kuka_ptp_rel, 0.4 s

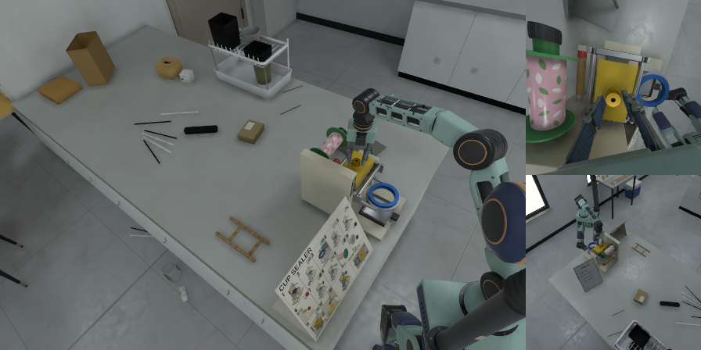R joints -17 46 33 64 -24 76 -127, 536 344 274, 0 0 -100, -11 -99 0, 39. Torso joints 371. Base. Camera -302 489 1243, 60 17 -78, 13 -98 -11

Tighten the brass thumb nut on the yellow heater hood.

PTP_REL {A1 0.01, A2 -0.06, A3 -0.05, A4 0.06, A5 0.00, A6 0.00, A7 -0.03}
GRIP(13.9)
